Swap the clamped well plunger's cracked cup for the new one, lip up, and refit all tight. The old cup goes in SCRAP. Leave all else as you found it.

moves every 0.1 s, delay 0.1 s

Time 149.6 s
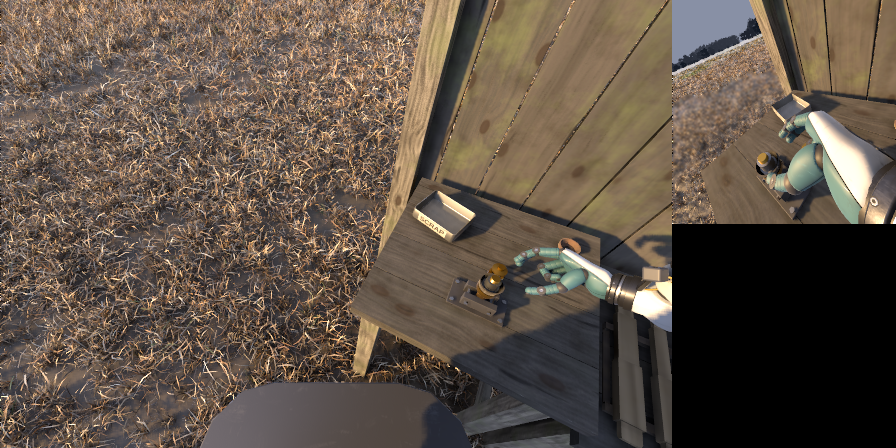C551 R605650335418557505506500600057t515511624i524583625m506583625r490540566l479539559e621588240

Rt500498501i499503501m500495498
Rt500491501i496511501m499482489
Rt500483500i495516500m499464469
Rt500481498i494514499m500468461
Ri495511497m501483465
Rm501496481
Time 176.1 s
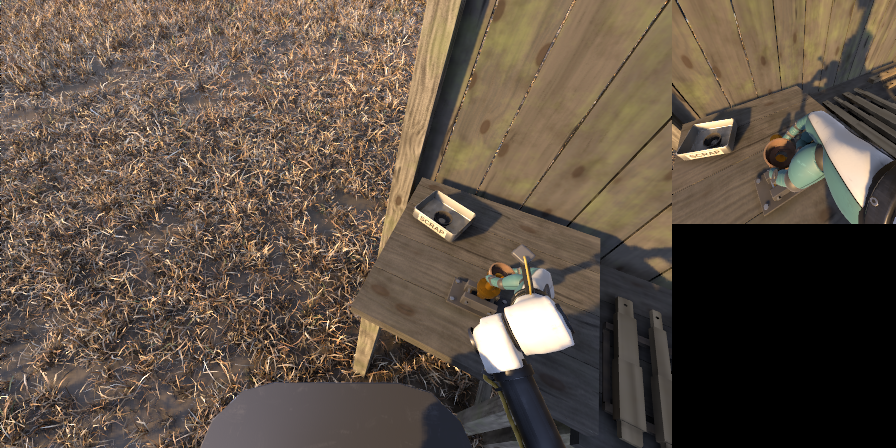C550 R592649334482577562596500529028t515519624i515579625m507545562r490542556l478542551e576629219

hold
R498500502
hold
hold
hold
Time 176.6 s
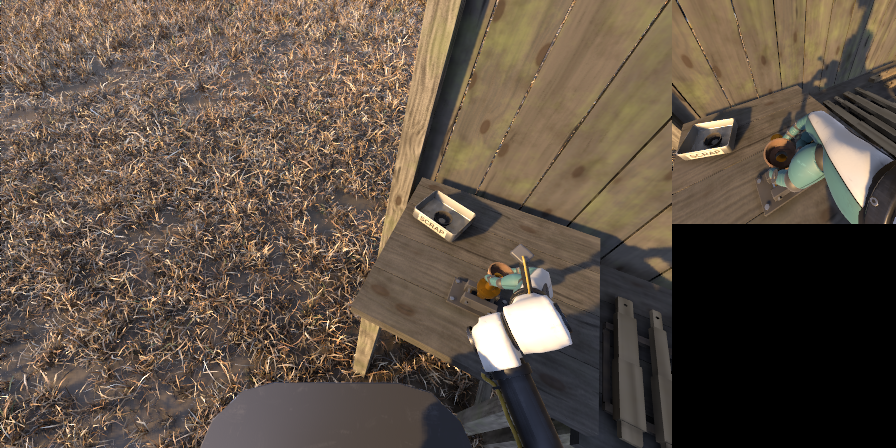C550 R591650335482577562596500529028t515519624i515579625m507545562r490542556l478542551e576629219

R499500501
R499502501
R499503501
R499504501
R499504501
R499504501
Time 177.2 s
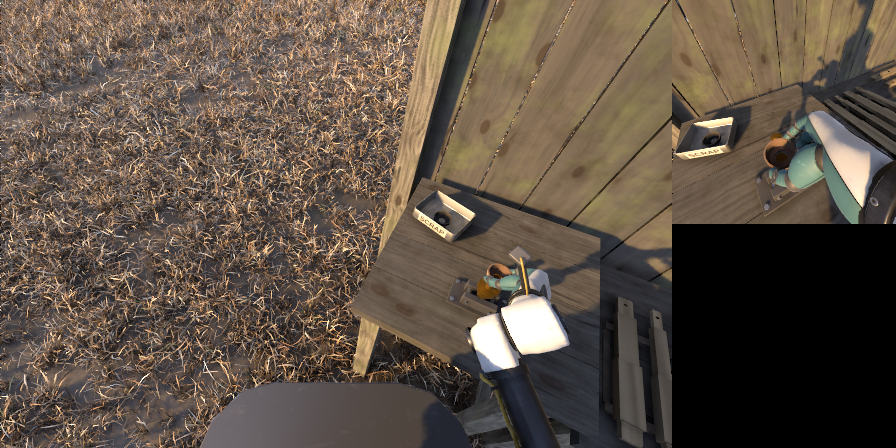C550 R591652335482577562596500529028t515519624i515579625m507545562r490542556l478542551e575630219

hold
hold
hold
R499505501
R499510501
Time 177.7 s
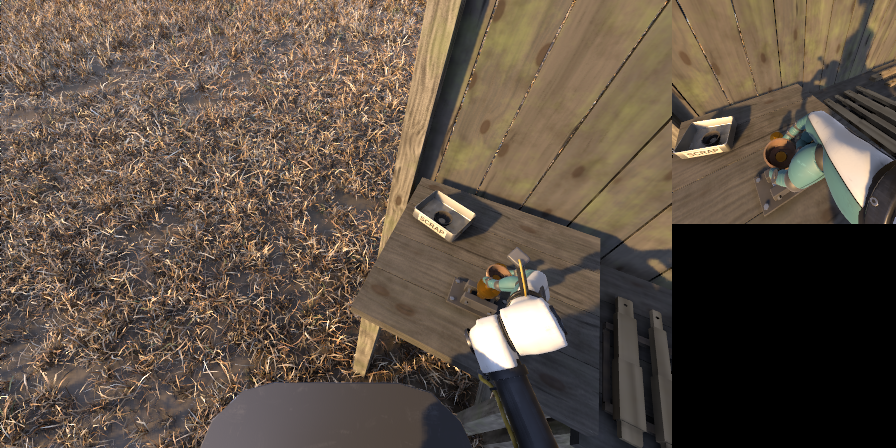C550 R591653335482577562596500529028t515519624i515579625m507545562r490542556l478542551e574630219

R499512501
R499512500
R499512500
R499511500t500515497i502486498r500501500
R499510501
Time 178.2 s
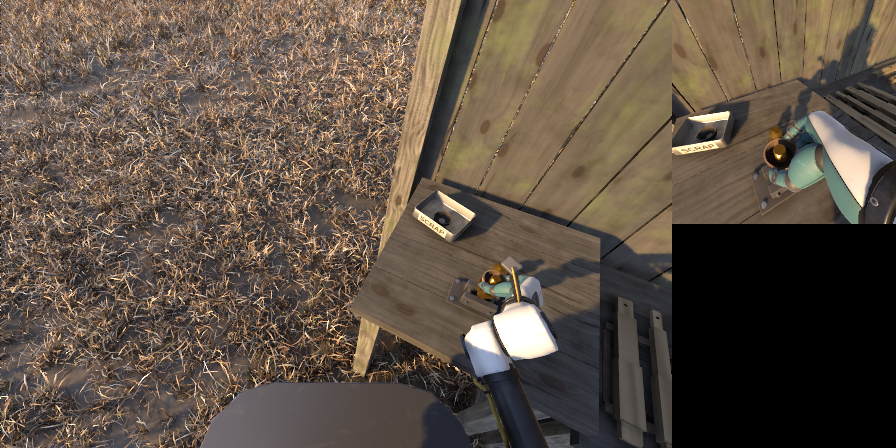C550 R591659335482577562596500529028t515519624i515578625m507545562r490542556l478542551e572630218

R499508501
R499504501
hold
hold
hold
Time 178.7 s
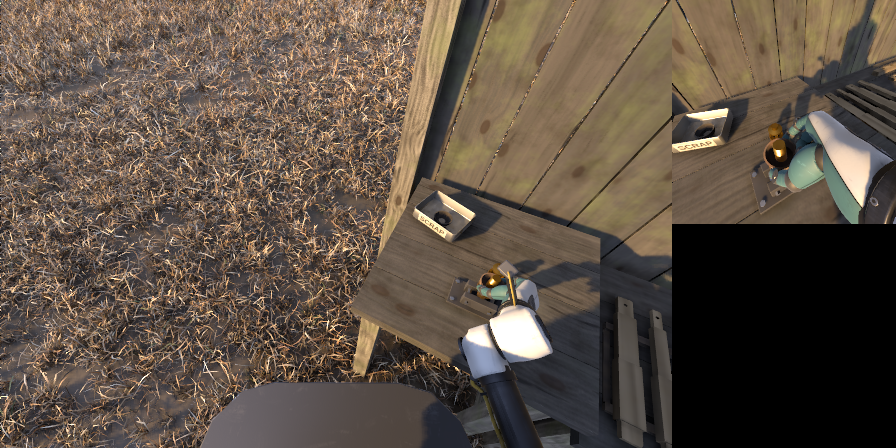C550 R591662335481577562596500529028t514519624i515578625m507545562r490543556l478542551e571631218

hold
hold
R500499500
hold
hold
hold
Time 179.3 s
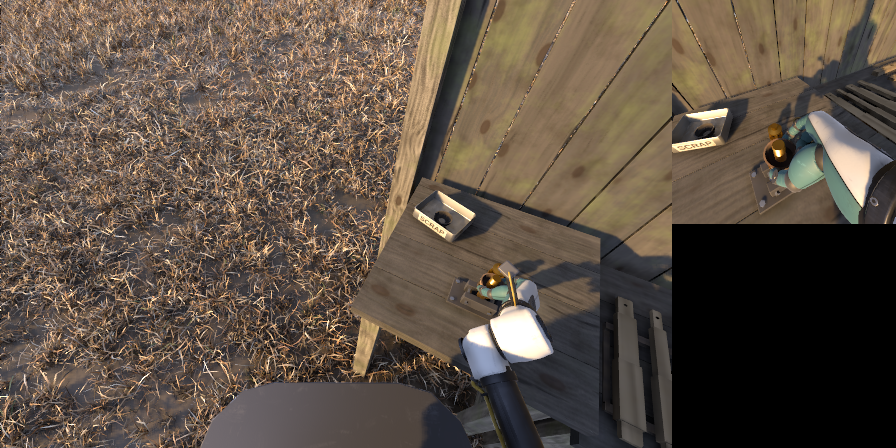C550 R592662335481577562596500529028t514518624i515578625m507545562r490543556l478542551e571631218

R499499501500501499500t500508499i500493500
Rt500499500i500499500
R499499501500502500500t500498500i500502500
R500498500500502500500t500496500i500504500
R501492495t500489500i500510500m500499503r500499502l500499501
R502484489t500488500i500510500m500499507r500497503l501497503
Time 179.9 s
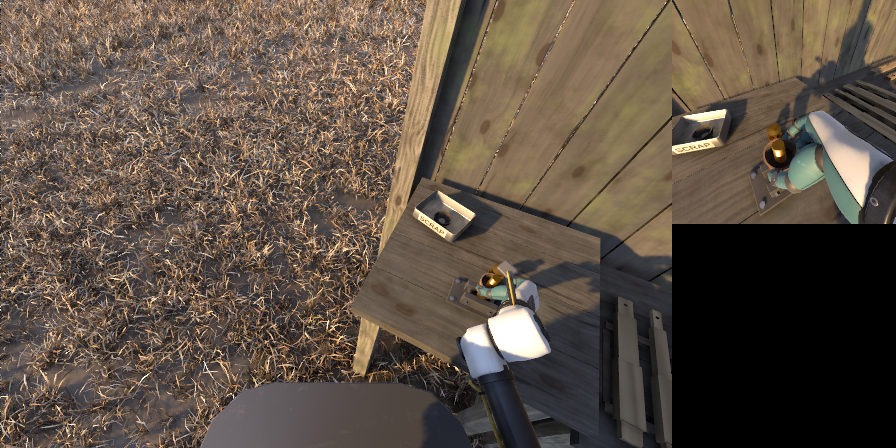C550 R592662335483577562596500527033t514515624i515581626m507545562r490543556l478542551e570631218

R505474481t501493500i500504500m500498507r500498506l500499504
R508468475500501500500m500500506l501499503
R514466478503504501500m500500505r500500503l500501504
R521470485505507502500r500500502l501499504
R530490497507509501500r500500502l501499504
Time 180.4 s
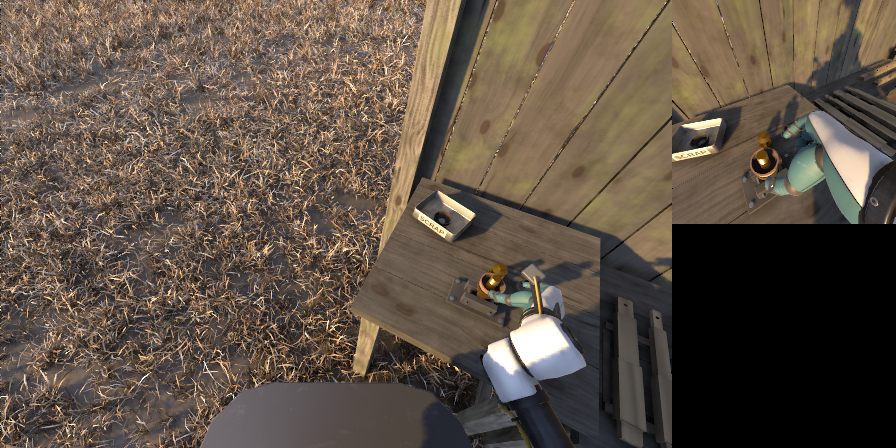C550 R596650326485576564597499524046t515505625i515589626m507543572r490540562l478540556e585621210

R536512506508510501500m500500501r500500502
R537528512508510501500r500500502l500500501
R534533513508510501500
R531537512508510500500r500500501
R529539511508510500500
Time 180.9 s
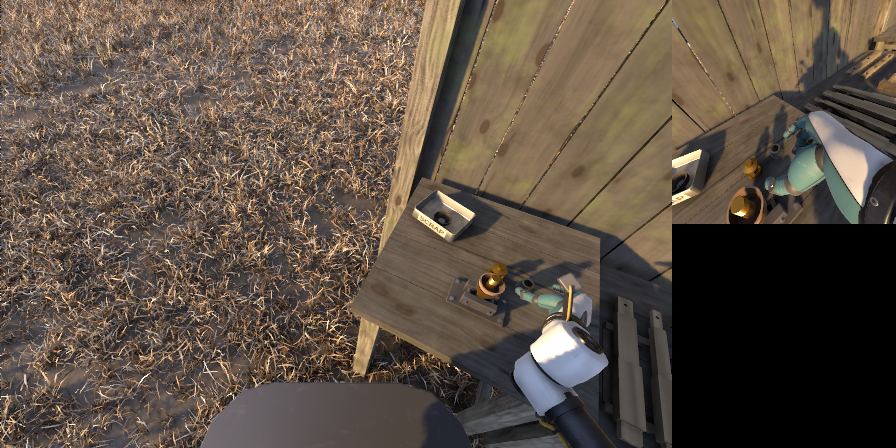C550 R613655328494566575600500508046t515505625i515589626m507543574r490540565l479539560e595615212

R524536509507509500500
R519531507506508500500
R510519503
hold
hold
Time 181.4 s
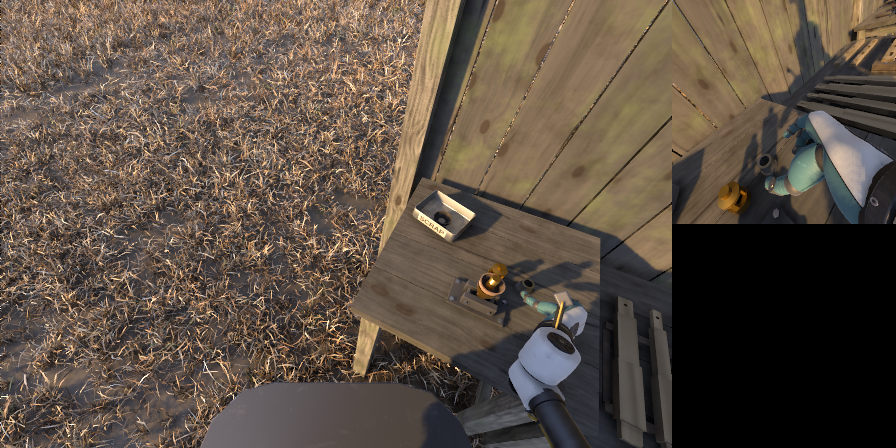C551 R625672332505558582600500495046t515505625i515589626m507543574r490540566l478539560e587624219

R499498500
hold
R500502506t500511500i500490500
R500508514
R500513520t500500499i500500499
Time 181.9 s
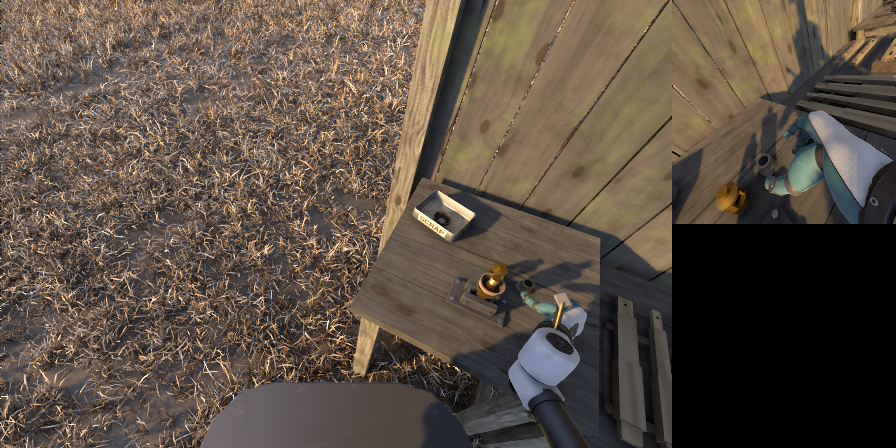C550 R625672333505558582600500495042t515508625i515586626m507543574r490540566l478539560e587624220

R500515523t500504499i500496499m500500499r500500499
R500514521t500502500i500496500m499500500r500500501
R500511519t500504500
R500507513t500504500i500496500r500501500
R500503507t500499500i500499500r500501500
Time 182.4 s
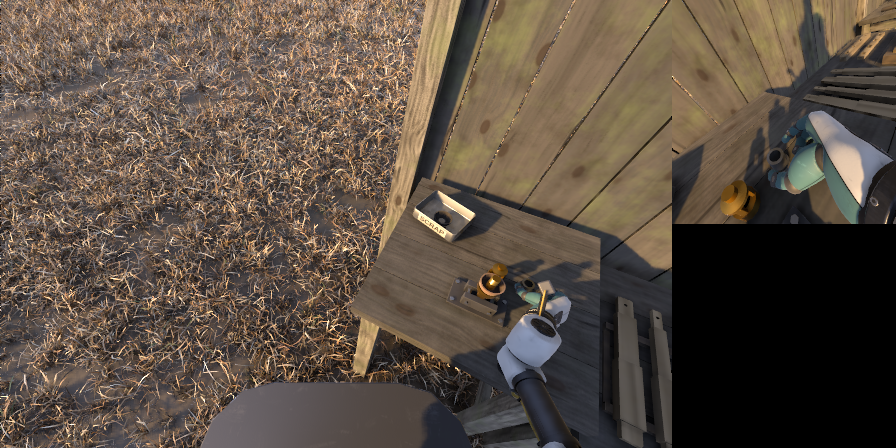C551 R625679343505558582600500494030t515515624i515577625m506543574r490540566l478539560e581629231

R499501502t500501500i500501500
Ri500501500
Rr500499500
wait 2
Rt500505500i500495500
hold
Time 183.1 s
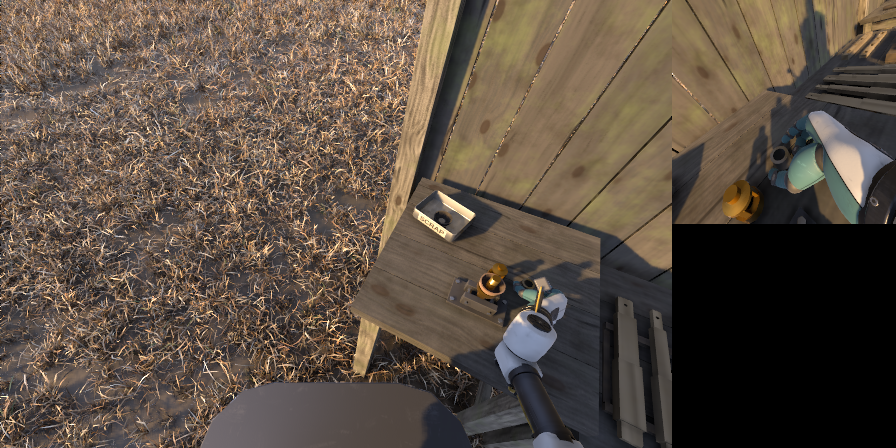C551 R626681344505558581600500494028t515517624i515577625m506543574r490540566l478539559e580630234

Ri500495500
Rt500504500i500495500
Ri500495500
Rt500503500i500495500
Rt500504500i500495500
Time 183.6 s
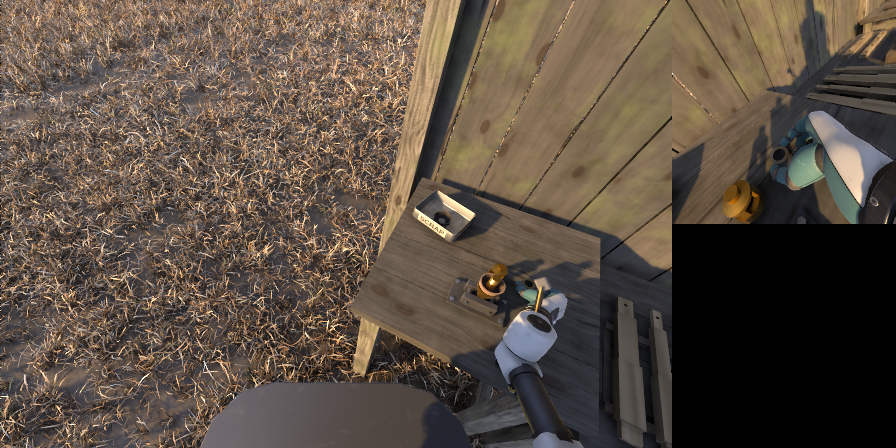C551 R626681344505558581600500494018t515523624i516569625m506543574r490540566l478539560e580630234

Rt500501500i500495500
Rt500502499i500497499
Rt500507499i500492498m501501499r500501498l501500499
Rt501513497i501488496m501500497r500500497l501500497
Rt501515497i502487496m500500497r500500497
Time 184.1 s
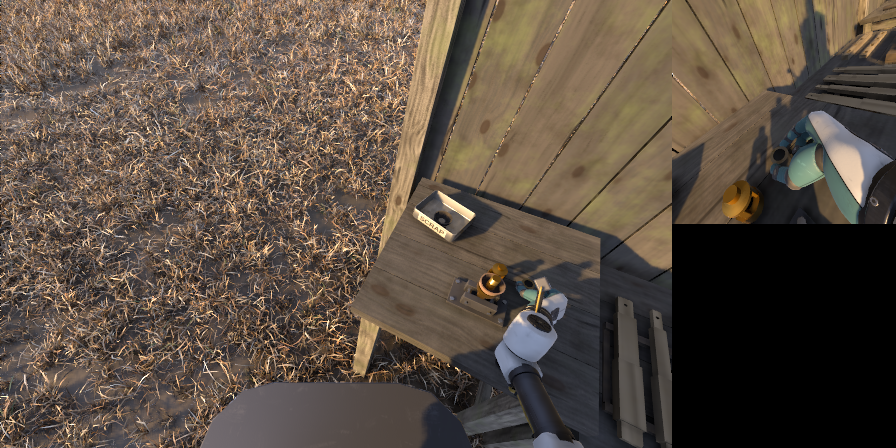C551 R626681344505558581600500494015t515525624i515566625m506543573r490540565l479539559e580630234

R499493500t501515496i502486496m500500497r500500497l501500497
R498482500501499500500m500500497r500500497
R494468499501497500500m500500497r500500497l501501498
R486458496500495500500m500500497r500500497l500500498
R477453493500494499500
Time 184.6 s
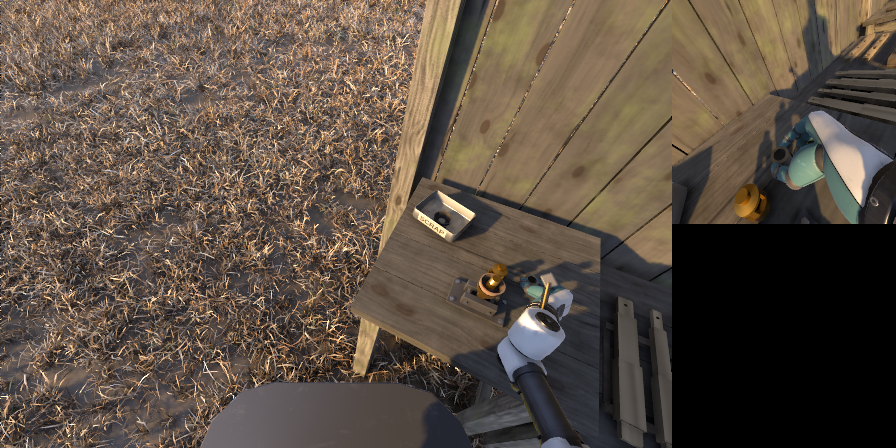C551 R624673344502557582600500497014t515526624i515566625m507543568r490540560l480539555e582629231

R470453492500493499500m500500497r500501497l500500498
R465454491500492500500
R462457491500492500500
R459461490500492500500m500501498r499501499l500501499
R456465489501492500500
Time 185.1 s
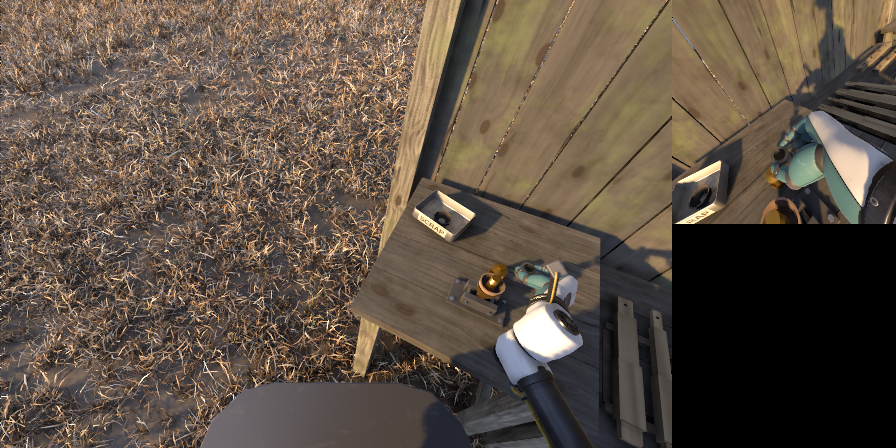C550 R608651339493558581600499509014t515526624i515566625m507544564r490541557l479539552e586624219

R458478489501493500500
R466497492500494500500r500501499l500501499
R477509495500496500500
R489508499
R497503500500499500500
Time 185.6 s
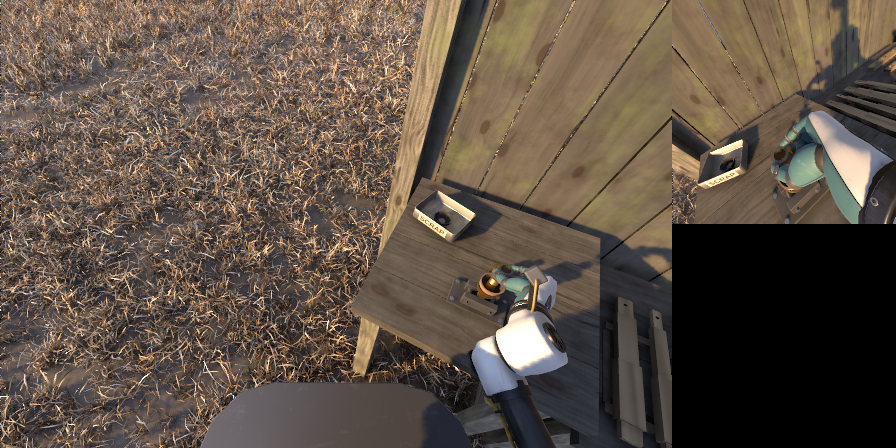C550 R592646335485557581598500519014t515526624i515566625m507544563r490542556l478541551e576627213

R500500501500499500500
hold
hold
hold
hold
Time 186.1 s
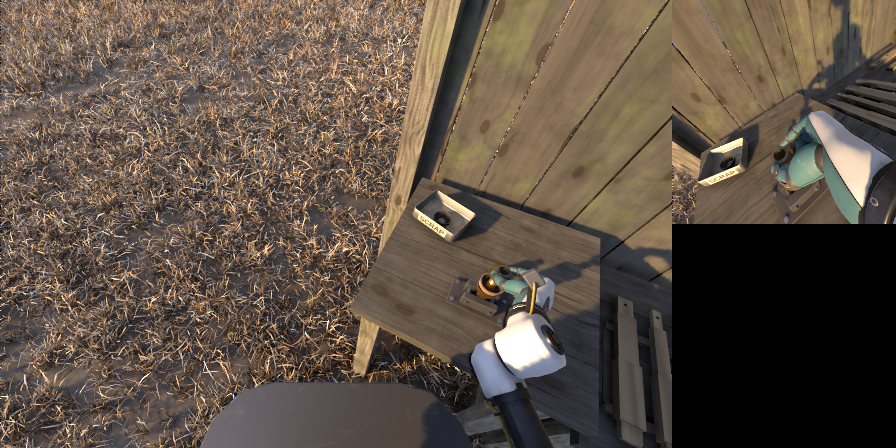C550 R592647335484557581598500520014t515526624i515566625m507544563r490542556l478541551e575627212

R498501502
R498503502
R498504502
R499503501
R499503501
R499504500
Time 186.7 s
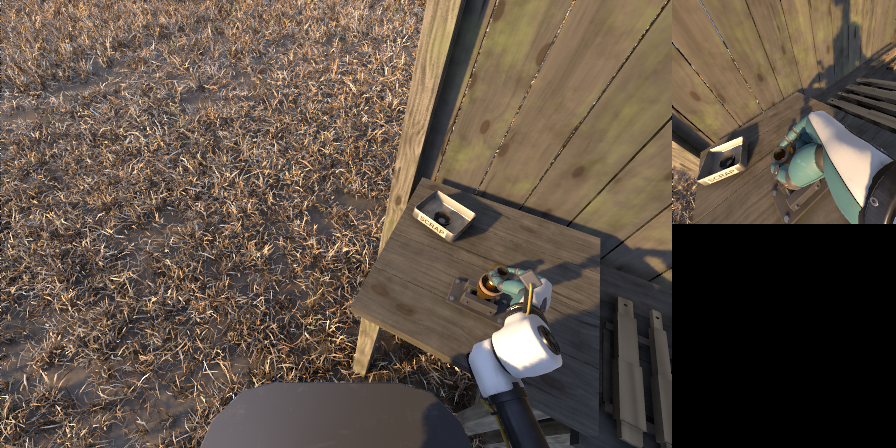C550 R592649335484557581598500520014t515526624i515566625m507544563r490542556l478541551e574628212

hold
hold
hold
R499505501
R499511501
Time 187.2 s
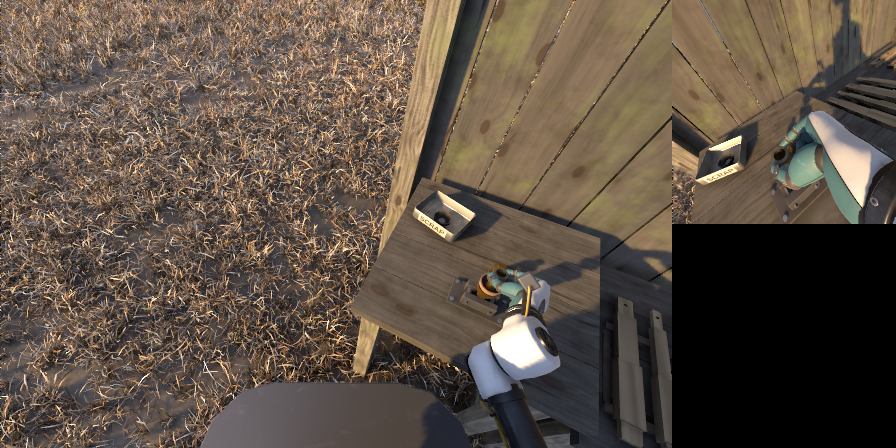C550 R592650335484557581598500520014t515526624i515566625m507544563r490542556l478541551e573628212

R499515501
R499515501
R499513501
R499511501
hold
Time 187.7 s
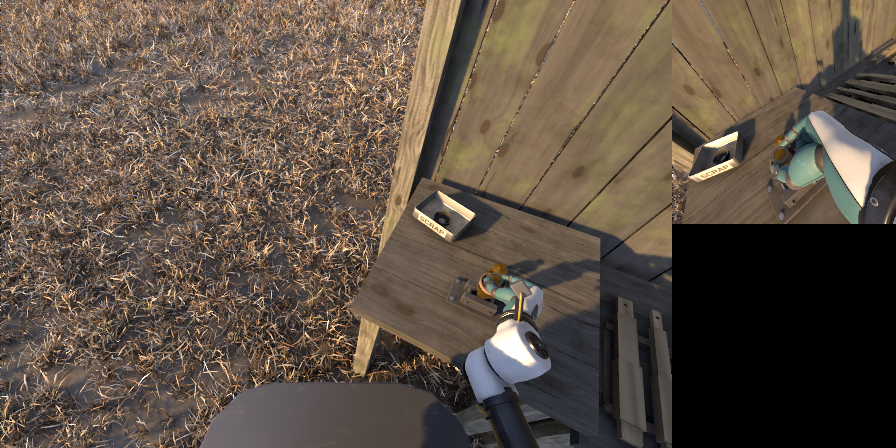C550 R592657335484557581598499520014t515526624i515566625m507544563r490542556l478541551e571629212

R499502500
hold
hold
hold
R499500501500499500500t500507499i501493499
Rt499500500i500499500
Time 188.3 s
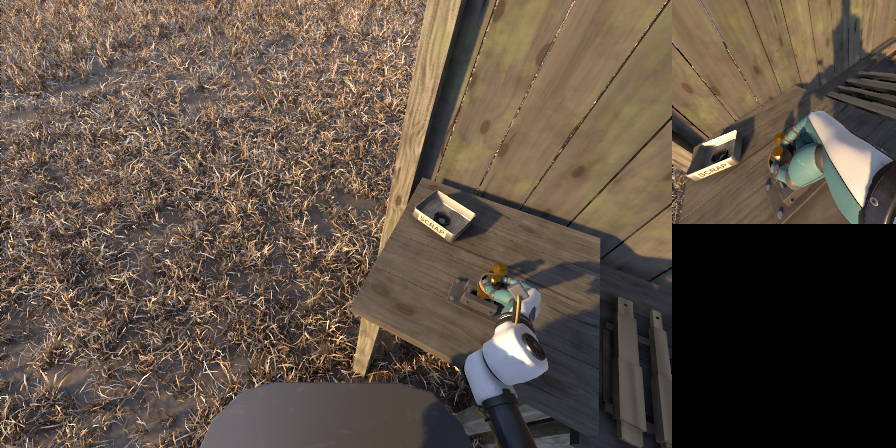C550 R592658335484557581598500520014t515526624i515566625m507544563r490542556l478541551e571629212

R499499501500498500500t500498500i500502500
R500498500t500496500i500504500
R501493493t500490500i500511500m500499503r500499502l500499501
R503486484499499500500t500486500i500515500m500500506r500497503l501498505
R506478475t500490500m500499507r500499506
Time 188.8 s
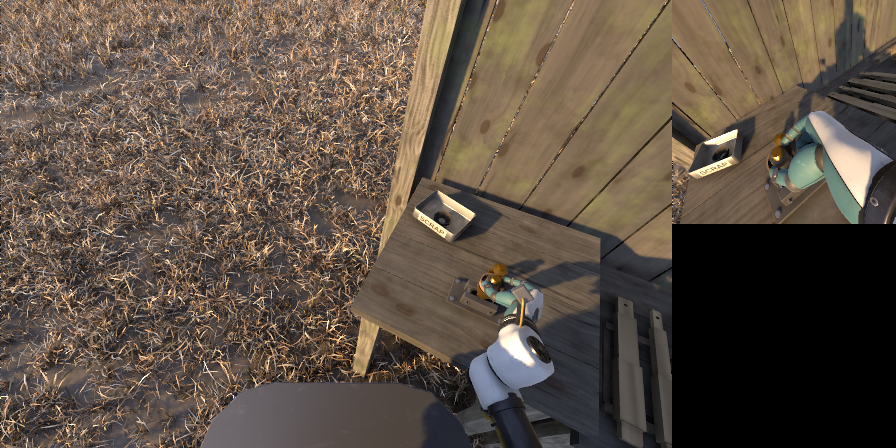C551 R592657333482557580598500522026t515518624i515575626m507544565r490541557l478540552e573628211

R510472476497499499500i500505500m500500506r500500504
R517470494492496498500t500499500m500500505r500500503l500500502
R522473516487492496500r500500502l500500502
R524481532485488495500r500500502
R522491535486486495500r500500502l500500502
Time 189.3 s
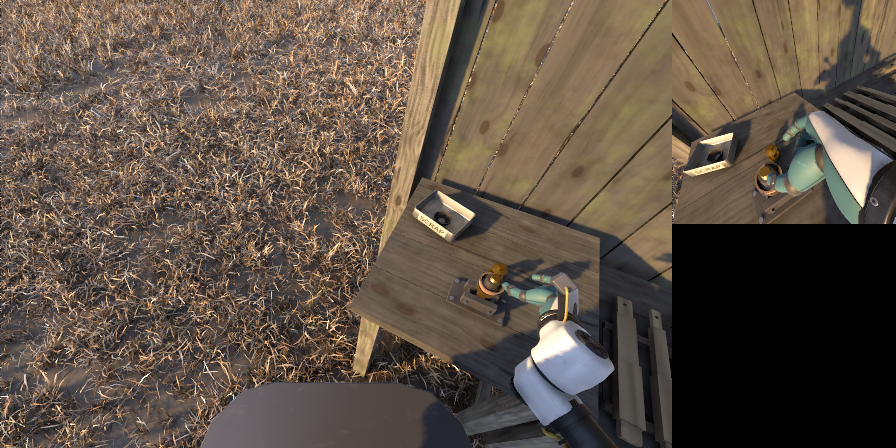C550 R600645330478567571595500530038t515510624i515583626m507544573r490540563l478539557e598611209

R519497533488485495500m500500501r500500502
R515501529490484495500r500500502l501500502
R513504526491483495500
R512507524492482495500
R510509522493481494500
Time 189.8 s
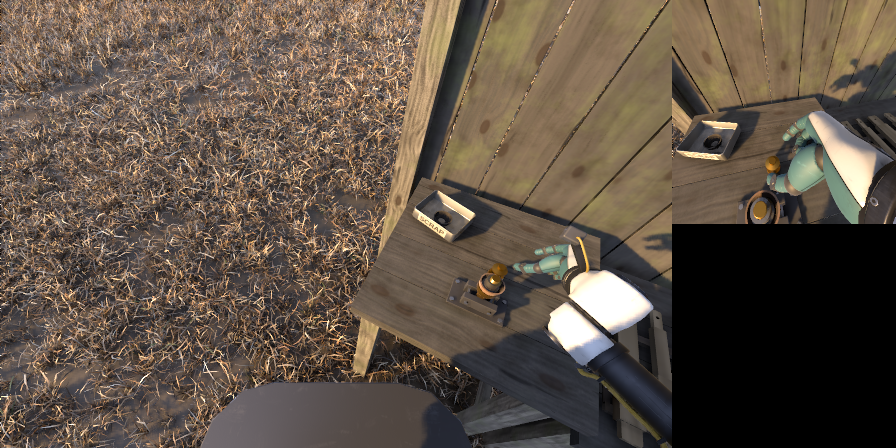C550 R609646344467581549583500555038t515510624i515583626m507544574r490540566l479539560e613601225

R508510521494481494500
R506511519494481494500
R505512516495481494500
R503513514495481494500
R503514511496481493500
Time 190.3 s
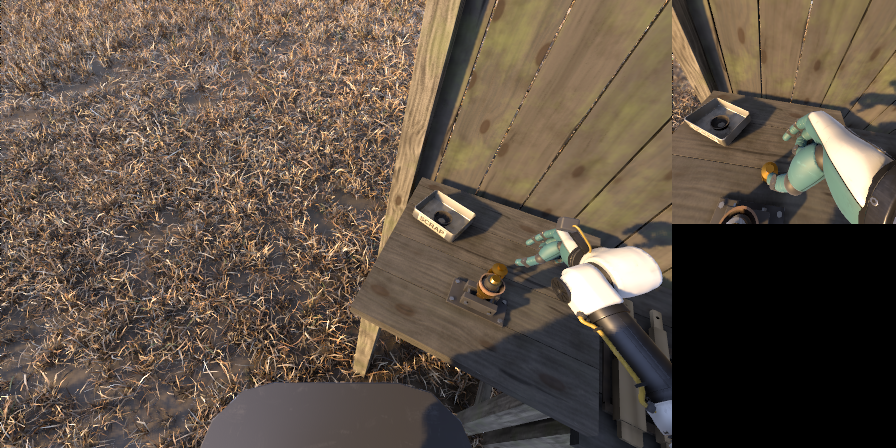C551 R612653352463588529561500579038t515510624i515583626m507544574r490540566l479539560e609607236

R501515508497480493500
R499516504497480494500
R497514501498480494500
R496513498498481494500
R497508497499487495500
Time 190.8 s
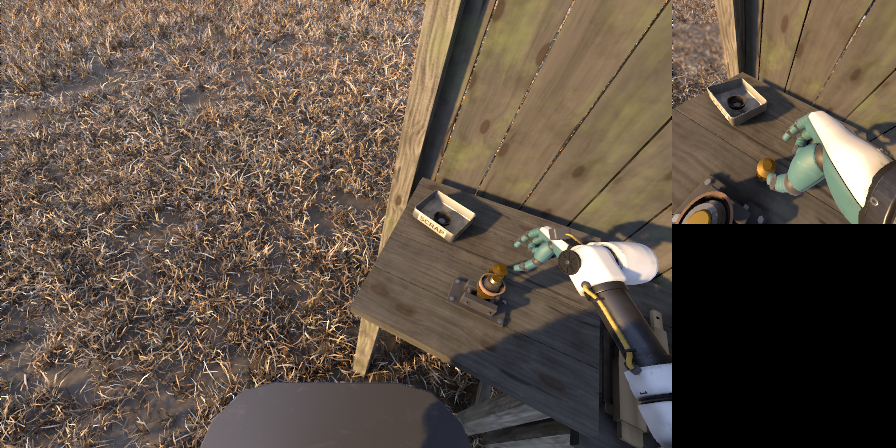C551 R613661354465593512531500595038t515510624i515583626m507544574r490540566l479539560e605611246

hold
hold
hold
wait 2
R499498499
hold
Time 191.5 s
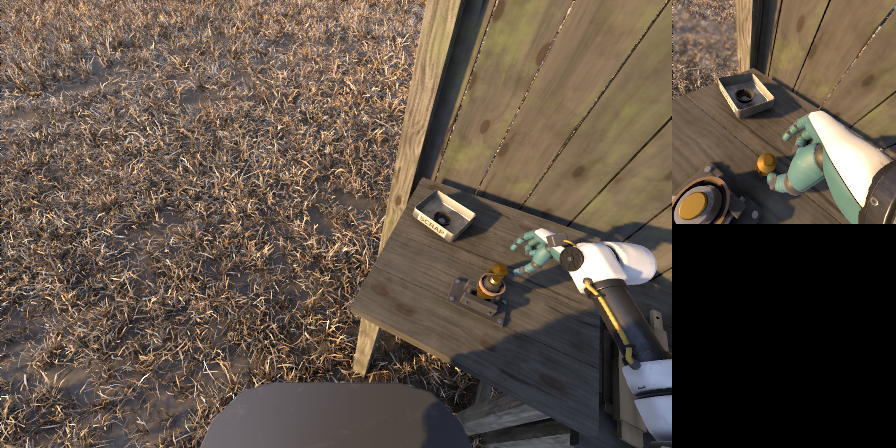C551 R612663354467594509523499597038t515510624i515583626m507544574r490540566l479539560e605612247

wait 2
Ri501501500
Rt500495501i502506501m499500509
Rt500488501i505512501m498510530
Rt500482499i506518499m499538546
Rt500483498i506515498m500553538
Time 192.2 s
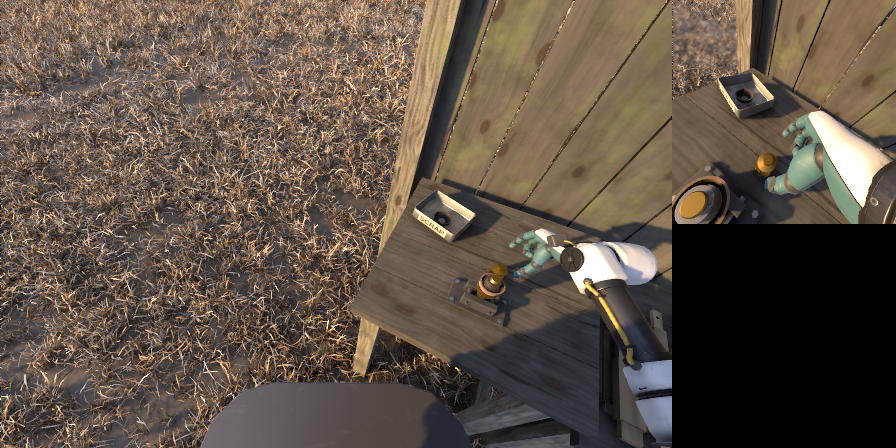C551 R612663354467594509523499597054t515501625i518593627m505548598r490540566l479539560e605612247

Ri504509498m502544517
Rm501525502
Rm501513500
hold
R498499499t500506501i500497501m500496500
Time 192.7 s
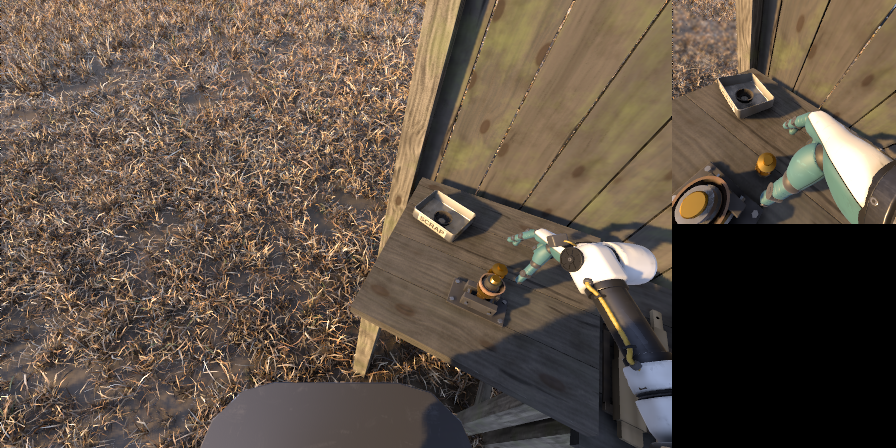C551 R612663354467594509523499597096t515488623i524605625m506604626r490540566l479539560e605612247

R496509500498500494500t500516502i500488501m500489500
R492523501496500487500t500515501m500489500
R489533502495500482500t500512500i500490499m500489500
R488535502496500481500t500510500i500490500m500489500
R489533502496500483500t500506500i500489500m500488500
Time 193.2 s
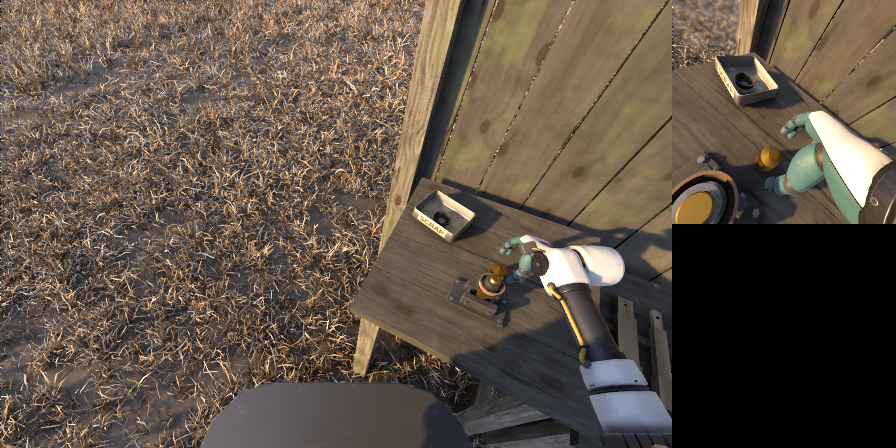C551 R610672354484599504523500597069t515506625i523590625m506590626r490540566l479539560e596619249

R491530502497500487500t500505500i500495500m500495500
R494519501498500492500t500503500i500496500m500495500
R497509500499500496500t500503500i500497500
R499501500500500498500t500501500i500499500m500498500
Rt500506500i500497500m500496499r500500499l500500499
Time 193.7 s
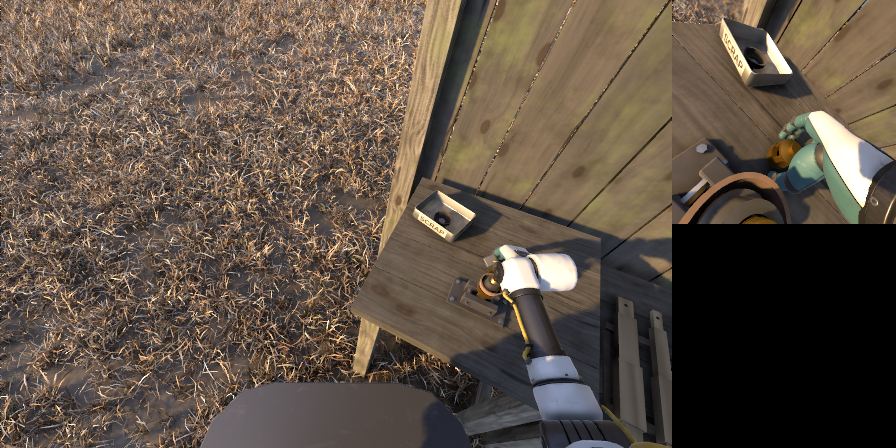C551 R608683354500600500523500597052t515513625i523581626m506580626r490540566l479539560e582627253

Rt500501500i500499500m500499500r500500501l499500500
Rr500500501l499500500
Rl500500501
Rt500505500i500495500m500494500l501500500
Rt500505500
Rt500505500i500495500m500494500r500500499
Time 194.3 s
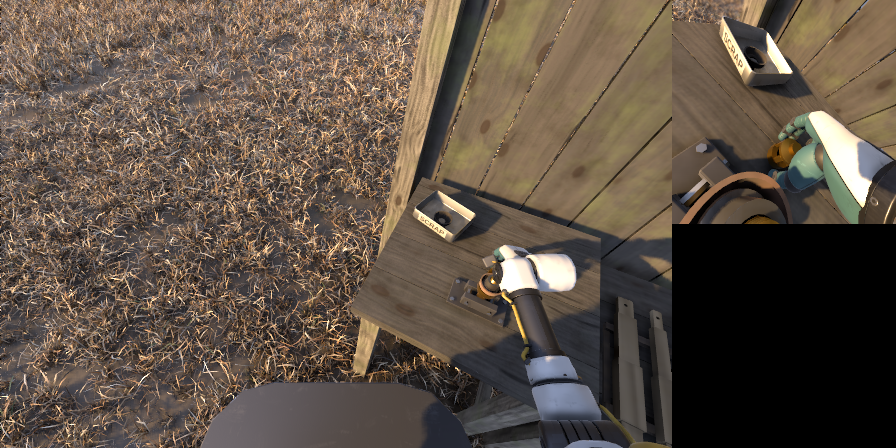C551 R608683354500600500523500597044t515517625i523577626m506575626r490540567l479539560e582628253

Rt500505500i500494500m500494500
Ri500494500m500494500
Rt500505500i500494500m500499500
Rt500500499i500494499
Rt500506499i500498500m500496499
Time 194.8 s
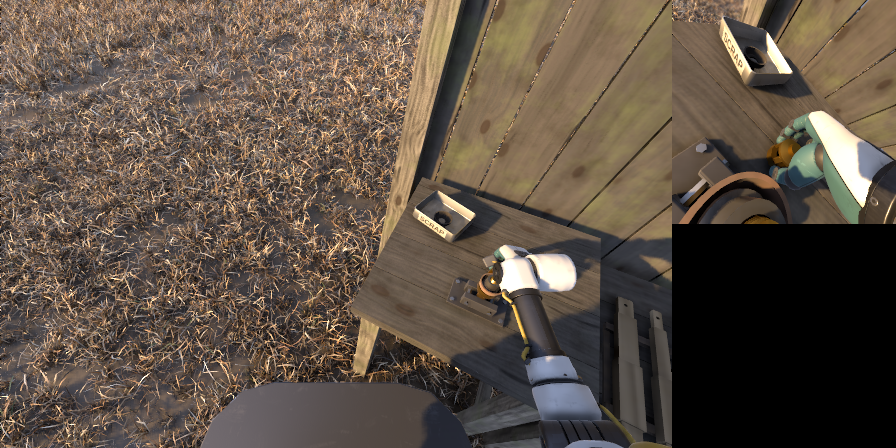C551 R608683354500600500523500597034t515521625i524569626m506570626r490540566l479539560e582628253

R498499500t501511498i500496499m500493498r500500498l500500498
Rt501513498r500500497
R498495500i499495499m500494498r500500497l501500497
R499486499500499500500m500493498r500500497
R499474499500495500500t501513498i499494499r500500497l501501497
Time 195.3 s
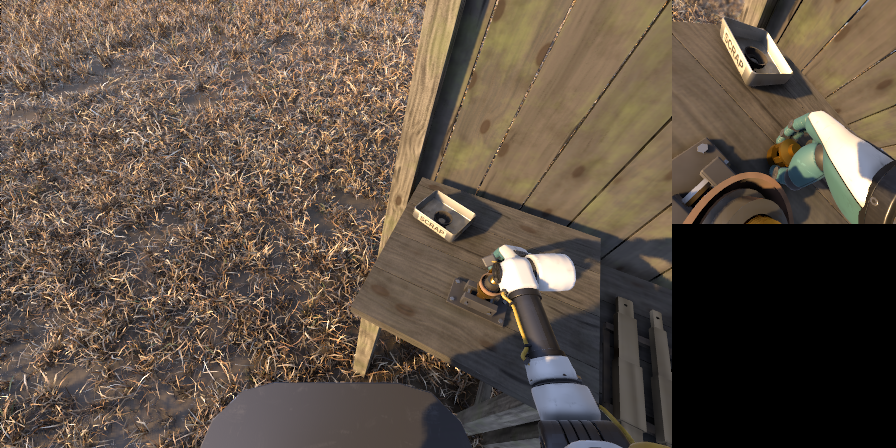C551 R608683354500600500523500597032t515522625i524569626m506569626r490540563l479539557e582628253

R497463497500489500500t501514497i499494498m500492497r500500497
R493455494500484500500t501516496i499493498r500500497l500500498
R490453490500482500500m499491497r500501497l500500498
R487453487500481500500l500500498
R485454485500481500500r500501498l500501498
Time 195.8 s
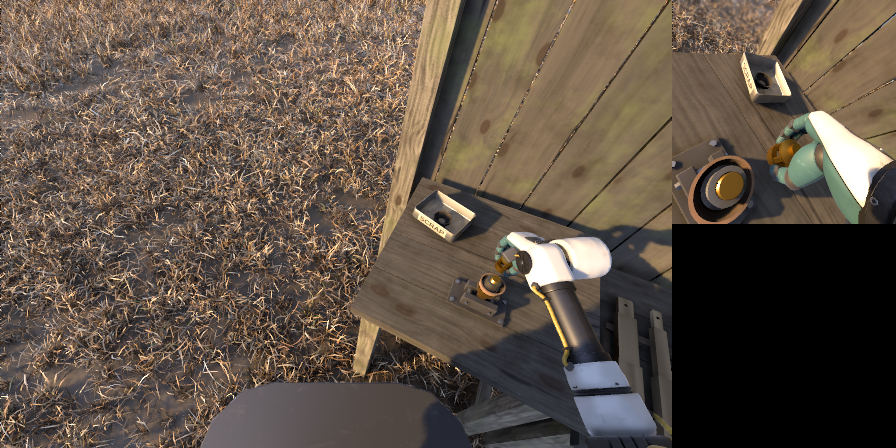C551 R606665351500600500501500600031t515522624i524568625m506569626r490541558l479540553e593622249

R483456483500481500500
R481458481500482500500
R478464478500482501500r499501499l500501499
R475473474500481501500
R475488475499482501500
